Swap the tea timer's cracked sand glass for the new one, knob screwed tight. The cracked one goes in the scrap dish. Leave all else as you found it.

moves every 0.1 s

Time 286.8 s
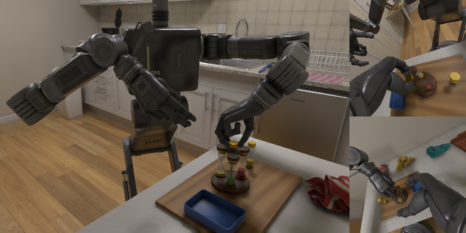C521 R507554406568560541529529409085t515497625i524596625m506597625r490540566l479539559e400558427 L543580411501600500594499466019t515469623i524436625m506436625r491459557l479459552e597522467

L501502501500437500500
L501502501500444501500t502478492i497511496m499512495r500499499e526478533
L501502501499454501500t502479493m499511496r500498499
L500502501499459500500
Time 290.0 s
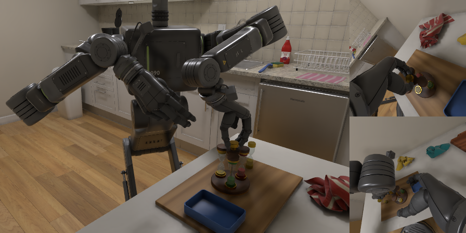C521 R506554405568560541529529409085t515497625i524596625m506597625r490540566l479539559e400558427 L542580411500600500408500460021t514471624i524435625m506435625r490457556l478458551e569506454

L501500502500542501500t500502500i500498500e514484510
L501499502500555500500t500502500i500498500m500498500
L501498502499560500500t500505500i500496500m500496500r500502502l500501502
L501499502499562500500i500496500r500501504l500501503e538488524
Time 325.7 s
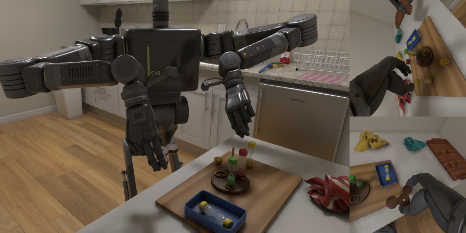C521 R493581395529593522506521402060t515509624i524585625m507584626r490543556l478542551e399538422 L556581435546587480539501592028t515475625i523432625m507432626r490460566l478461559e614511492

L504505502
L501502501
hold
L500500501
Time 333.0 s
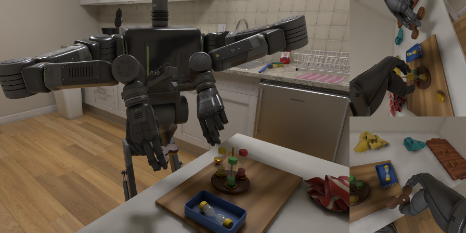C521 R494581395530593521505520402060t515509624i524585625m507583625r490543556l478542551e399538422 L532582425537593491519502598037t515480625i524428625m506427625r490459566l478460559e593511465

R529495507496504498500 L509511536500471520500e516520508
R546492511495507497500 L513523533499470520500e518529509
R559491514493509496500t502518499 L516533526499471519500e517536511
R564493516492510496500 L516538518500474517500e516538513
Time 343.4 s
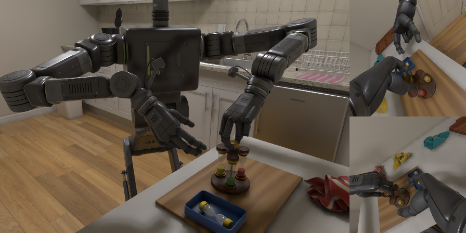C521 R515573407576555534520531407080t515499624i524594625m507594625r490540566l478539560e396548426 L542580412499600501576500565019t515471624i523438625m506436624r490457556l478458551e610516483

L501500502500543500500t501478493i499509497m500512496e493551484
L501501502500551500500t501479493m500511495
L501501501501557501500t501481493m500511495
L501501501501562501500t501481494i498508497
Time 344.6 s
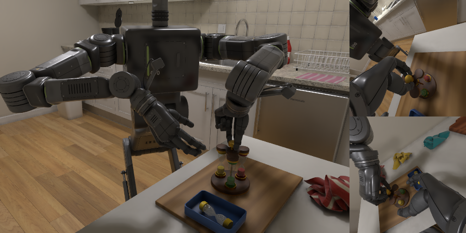C521 R515573407576554534520531407080t515499624i524594625m507594625r490540566l478539560e396548426 L543580411500600500497501400019t516472624i524439624m506437624r490457556l478458551e574523452

hold
Lt500479493
hold
Lt500482495i499507498m499509497
Lt500493498i499503499m500504498
L500499502500499500500t500501500i500499500m501500500
L500498502500490500500t500501500i500499500m500499500e503496502
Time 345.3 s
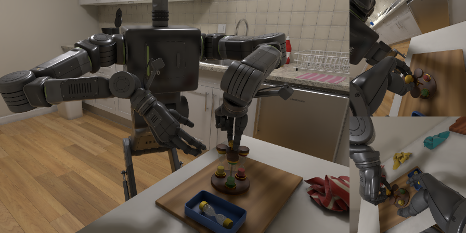C521 R515573407576555534520531407080t515499624i524594625m507594625r490540566l478539560e396548426 L543580411501600501493501400021t516473624i524438625m507436625r490457556l478458551e573523452

L501497501500477500500t500501500i500498500m500498500
L502497500499461499500t499501500i500498500m500497500
L502498501500448499500t500504500i500495500m500495500r500500501e531505514
L502499502500441500500t499503500i500495500r500502503l500501501
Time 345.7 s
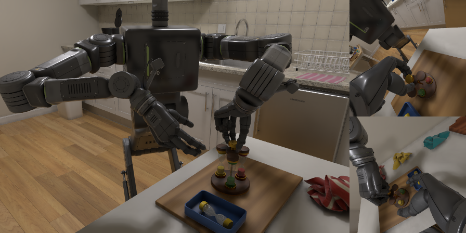C521 R515573406577554534520531407080t515499624i524594625m507594625r490540566l478539560e396548426 L543580411501600501532500405026t516475624i524435625m507433625r490457556l478458551e580523455

L502499502500439500500i500496500m500497500r500502506l501502505e548500529
L502498501499438500500r500501504l500501504
L501498501499439500500i500499500l500501502e547492539
L500498502499439500500r500500502l500501504
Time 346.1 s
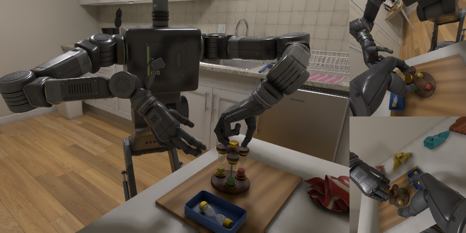C521 R515573407576555534520531407080t515499624i524594625m507594625r490540566l478539560e396548426 L543580411501600501597499474032t515477624i524430625m507430625r490459561l478460555e599522469

L500499502500441500500l501501504e533481538
L500498502499448501500r500500502
L499498501499456501500r500500502
L499499501499462500500r500500502l500500501e504470515
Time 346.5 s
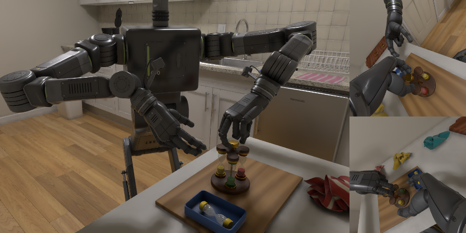C521 R515573407576555534520531407080t515499624i524594625m507594625r490540566l478539560e396548426 L543580412500600501588500547033t515477624i524430625m507429625r490459564l479461559e609514482

L499499501499465500500r500500502e494460508
L499498501500469500500e485455502
L500499502500473500500r500501501
L500499502500475500500e486475498
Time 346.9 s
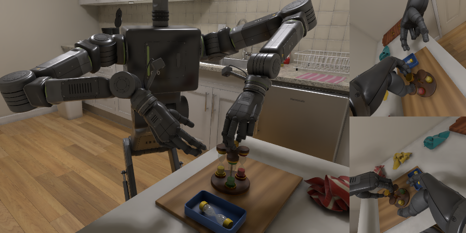C521 R515573407576555534520531407080t515499624i524594625m507594625r490540566l478539560e396548426 L543580412500600500559500581033t515477624i524430625m507429625r490459566l478461560e604497484

L499499502501474500500e496495498
L499500501501469500500e505517495
L500500500500463499500e508531491
L500498499499457499500e499526484
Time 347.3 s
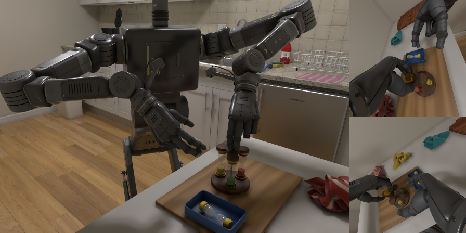C521 R515573407576555534520531407080t515499624i524594625m507594625r490540566l478539560e396548426 L543580412500600501519499598033t515477624i524430625m507429625r490460566l478461560e605501482

L500498500499450500500
L498498500500444500500e467499466
L498499500500440499500
L498499500500438498500e452497462
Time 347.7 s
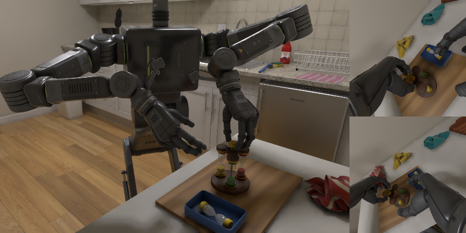C521 R515573407576555534520531407080t515499624i524594625m507594625r490540566l478539560e396548426 L543580412499600500446499584033t515477624i524430625m507429625r490460566l478461560e595504469

L499500501501438499500e450496467
L499499501501438499500
L500499501501438499500e461509477
L500499501501440500500
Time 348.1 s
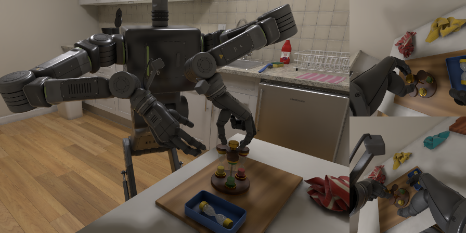C521 R515573407576554534520531407080t515499624i524594625m507594625r490540566l478539560e396548426 L542580411500600500402500522033t515477624i524430625m507429625r490460566l478461560e577505457

L500498501501449500500e474506488
L500499501500461500500e481501493
L501498501500478499500
L501499501500491500500
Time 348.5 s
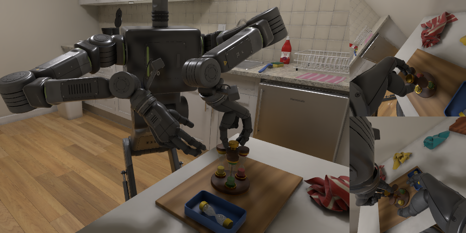C521 R515573406576554534520531407080t515499624i524594625m507594625r490540566l478539560e396548426 L542579411500600500411500455033t515477624i524430625m507429625r490460566l478461560e569507453

hold
hold
hold
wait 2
L502499502
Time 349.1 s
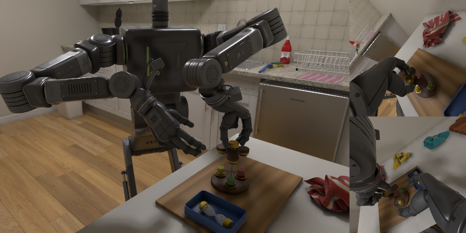C521 R515573407576554534520531407080t515499624i524594625m507594625r490540566l478539560e396548426 L542580411500600500412500453033t515477624i524430625m507429625r490460566l478461560e569508453

hold
hold
hold
Lt500496500i500503500m500504500
Li500508500
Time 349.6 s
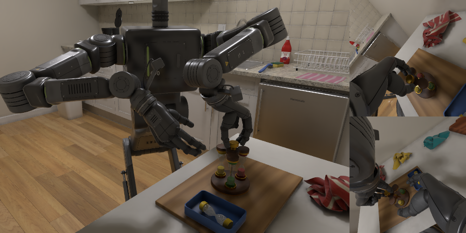C521 R515573407576554534520531407080t515499624i524594625m507594625r490540566l478539560e396548426 L543580411500600500412500453029t515475624i524432625m507431625r490460566l478461560e570508453

Lt500496500i500503500m500504500
L501499501t500499500i500504500m500504500
Lt500501500i500503500m500504500
Lt500496499i500501500m500501500
Lt501485497i499504499m499504498r500499498l501499498
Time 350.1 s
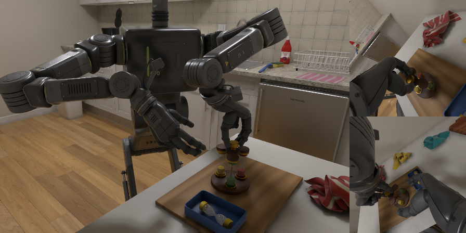C521 R515573407576554534520531407080t515499624i524594625m507594625r490540566l478539560e396548426 L543580411500600500412500453023t515475624i524437625m507436625r490460566l478461560e570508453

Lt502475493i498509497m499509496r500500497
L501499501500505500500t503473491i498512496m499510495r500500497l501500497
L501500502500516500500t503473490i498514495m500512495r500500497l500500498
L502501502500530500500i498515495r500500497l500500498
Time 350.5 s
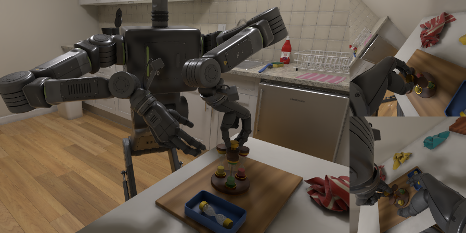C521 R515573406576554534520531407080t515499624i524594625m507594625r490540566l478539560e396548426 L542580411500600500407500462019t515471624i524437625m506437624r490460563l479461556e570507454

L502502502500546500500r500500497l501500498e516484511
L502502502500556501500t502475491i498513496m499511496r500500497l501499498
L502502502500561501500t502476491i498512496m499510496l500499498
L502502502500561500500t501478492m500509497r500499497l500500498e537489524
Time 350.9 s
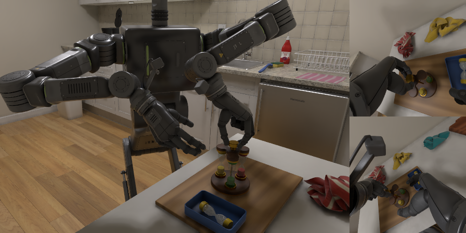C521 R515573407577554534520531407080t515499624i524594625m507594625r490540566l478539560e396548426 L543580411499600500406499534019t516471624i524437625m505438624r490460559l479460554e580501460

L502502502500562500500t501479493i498511496m500508497l500500498
L502502503500562500500i498511497l500499498e545497533
L502502503500561501500t500479494r499499499
L502502503500558501500t500480494m500507498e540505535
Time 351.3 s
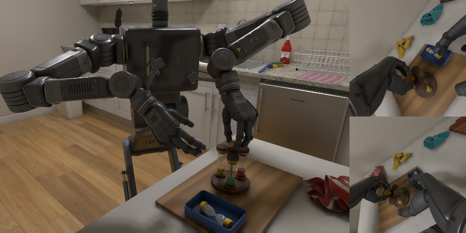C521 R515573407577554534520531407080t515499624i524594625m507594625r490540566l478539560e396548426 L543580411500600501466499594019t516471624i524437625m506438624r490459557l478459551e596499473

L503502503500550501500
L503503503500543500500t499482494r500498499e518499521
L502503503500540500500t499483495i498511496e508493514
L502503503500534500500t499484495m500507497
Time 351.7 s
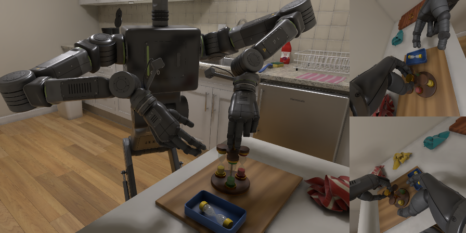C521 R515573407576554534520531407080t515499624i524594625m507594625r490540566l478539560e396548426 L543580412500600500525500597019t516470624i524436625m506437625r490457556l478459551e604498482

L503502502500530501500e507508505
L503502502500529501500t499483495m500508497e514526504
L502502502500529501500t500481493i499513496m500510496e518542503
Re500500500 L502502502501533500500t500480493e515555499
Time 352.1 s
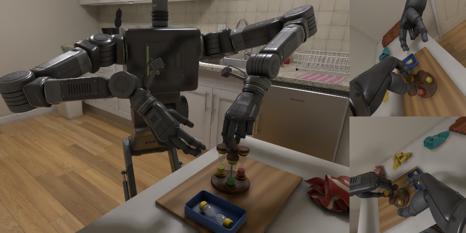C521 R515573407576554534520531407080t515499624i524594625m507594625r490540566l478539560e396548426 L543580411500600499568500574019t515470624i524436625m506437625r490457556l478459551e609507484

L503502502501537500500i498513496e508558494
L503502502501540501500e499551489
L503502502500546501500
L502502501500553500500
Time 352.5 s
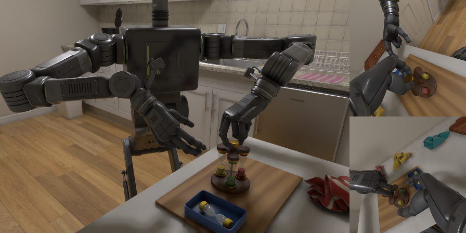C521 R515573407576555534520531407080t515499624i524594625m507594625r490540566l478539560e396548426 L543580412500600500597500526019t515470624i524436625m506436625r490457556l478459551e609526480

L501502501500558500500
L501503501501561500500e457507458
L502502501501562500500
L502502501500562500500m500511496e450498463
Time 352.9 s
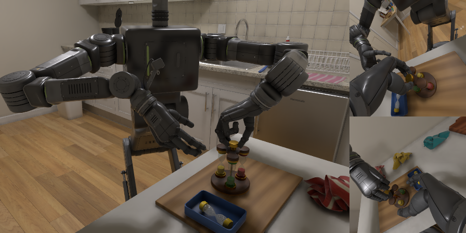C521 R515573407576555534520531407080t515499624i524594625m507594625r490540566l478539560e396548426 L543580411500600500583500444019t514470624i524436625m506436625r490457556l478459551e593530463

L501502501500561500500e452492471
L502502501500561499500e455484477
L502502501500553499500e463483482
L501501501500541499500e475485490
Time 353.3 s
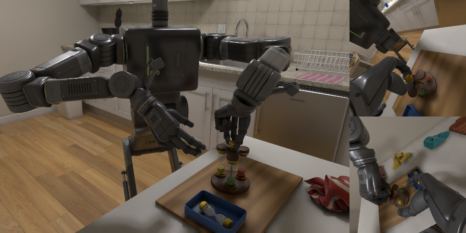C521 R515573407576554534520531407080t515499624i524594625m507594625r490540566l478539560e396548426 L543580411499600500515500401019t513471624i524437625m506436625r490457556l478459551e576524453

L502501501500525499500
hold
L502502501500502500500t504479493
hold
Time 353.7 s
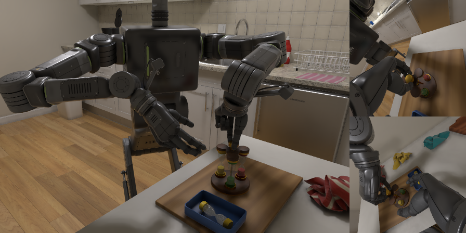C521 R515573407576554534520531407080t515499624i524594625m507594625r490540566l478539560e396548426 L543580411500600500492500400019t513471624i524437625m506437625r490457556l478459551e573522452

L502501501500500500500
Lt503486497i499507498m500507498
Lt501497500i500502500m500502500
L502500501500496500500t500501500i500499500m500499500
L502499501500485500500i500499500m500499500
L502499500500471500500t500501500i500498500m500498500e512502505
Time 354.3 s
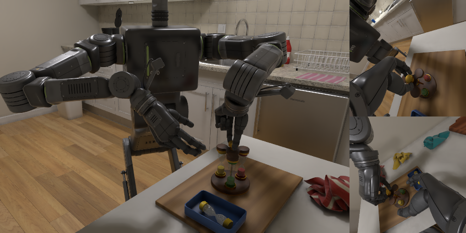C521 R515573407576554534520531407080t515499624i524594625m507594625r490540566l478539560e396548426 L543580411500600500501500400023t513473624i524436625m506435625r490457556l478459551e574523452

L501499501500456500500t500502500i500497500m500498500
L501499501500445500500t501504500i500495500m500496500r500501502l500501502e535503517
L501499502500440500500i500495500m500496499r500503503l500501504
L501498502500438500500t502502500m500496500r500501505l500501503e549497532
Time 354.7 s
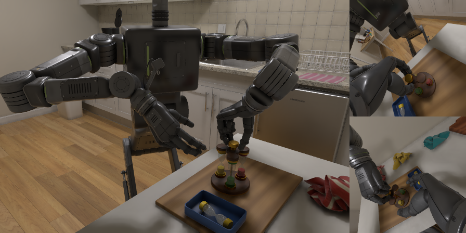C521 R515573406576554534520531407080t515499624i524594625m507594625r490540566l478539560e396548426 L543580411501600500567500426031t513476624i524431625m506430625r490458558l478460553e587524459

L501498502500438500500m500499500r500501503l501501505
L501498502500439500500
L500498502499440501500r500500502l501501504e538487539
L499498501499443501500r500500502l500500502
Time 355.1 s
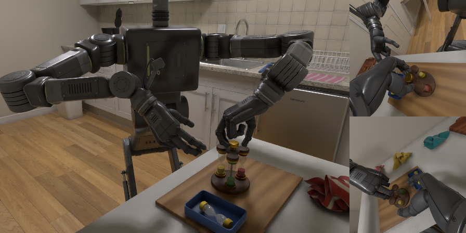C521 R515573407576555534520531407080t515499624i524594625m507594625r490540566l478539560e396548426 L544580412501600501600499504033t515477624i524429625m506429625r490459562l479461558e605520475

L499498501499451501500r500500502
L499499502499458501500r500500502e508472519
L499499501500462500500r500500502
L499498501500467500500r500500502e490458505
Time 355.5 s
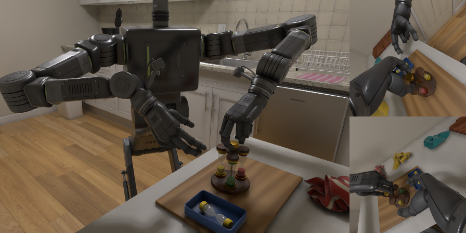C521 R515573407576555534520531407080t515499624i524594625m507594625r490540566l478539560e396549426 L544580412500600500582500557033t515477624i524429625m506429625r490459564l478461559e609509484

L499498501500471500500
L499499502500474500500e484466499
L499500502500474500500e490485497
L499500501500473500500e500504497
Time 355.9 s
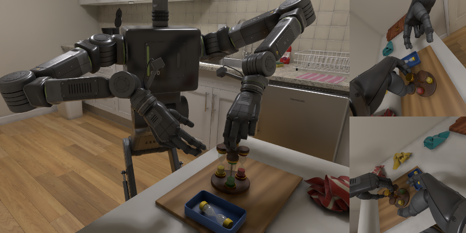C521 R515573407576554534520531407080t515499624i524594625m507594625r490540566l478539560e396548426 L543580412500600501548499587033t515477624i524429625m506429625r490459565l478461559e603496483

L499499500500467500500e506521494
L500499500500460500500e505529489
L501498500500454500500
L500498500500447499500
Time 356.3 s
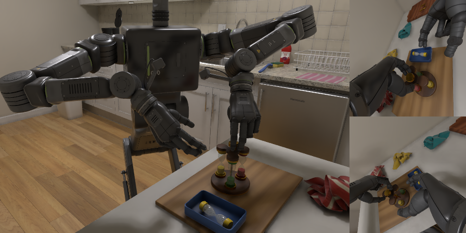C521 R515573407576555534520531407080t515499624i524594625m507594625r490540566l478539560e396548426 L543580412499600501496499600033t515477624i524429625m506429625r490459565l478461559e604504479

L498498500500442499500
L497499500500439499500e457499462
L498500501500439499500e453498465
L499499501500439499500e454499470
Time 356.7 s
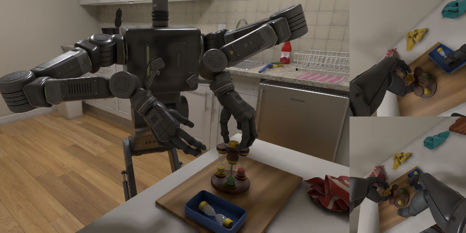C521 R515573407576555534520531407080t515499624i524594625m507594625r490540566l478539560e396548426 L543580411499600500430499571033t515477624i524429625m506429625r490459565l478461559e588504464

L500499501501439499500
L500499501501438500500e465512479
L500500501501443500500e470510484
L500499501501454499500e475502490
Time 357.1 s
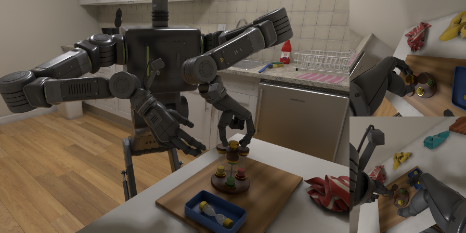C521 R515573407576555534520531407080t515499624i524594625m507594625r490540566l478539560e396548426 L543580411500600500402500482033t515477624i524429625m506429625r490459565l478461559e574508455

L500498501500467500500
L500499501500483500500
hold
hold
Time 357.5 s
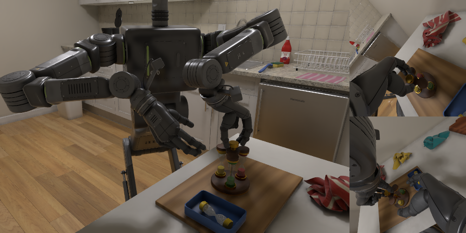C521 R515573407576555534520531407080t515499624i524594625m507594625r490540566l478539560e396548426 L543580411500600501412500453033t515477624i524429625m506429625r490459565l478461559e570508453

Li500501500
Lt500496500i500505500m500504500
hold
Lt500496500i500505500m500505500
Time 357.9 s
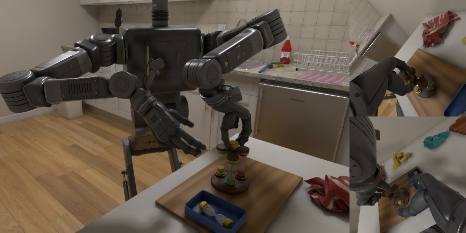C521 R515573407576554534520531407080t515499624i524594625m507594625r490540566l478539560e396548426 L543580411500600501411500454026t515474624i524434625m506433625r490459565l478461559e570508453

Lt500496500i500505500m500505500
Lm500505500
Lt501494499i499503499m500502499
Lt502484495i498507497m499506497r500500498l501500498
Lt503474491i498512496m499511495r500500497
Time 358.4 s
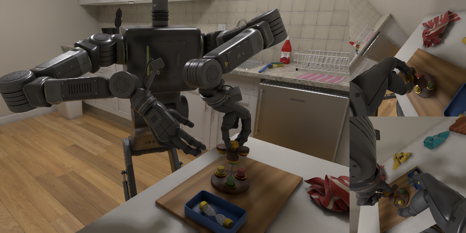C521 R515573407576554534520531407080t515499624i524594625m507594625r490540566l478539560e396548426 L543580411500600501411500454020t515471624i524436625m506436625r490459564l479461558e570508453

L501500502500508500500t503475491i498512496r500500497l501500497
L501501502500521500500t503474490i498514495m500513495r500500497
L502501502499537500500m500512495r500500497l500500498e512488508
L502502502499550501500t501475491i498514496r500500497l500500498
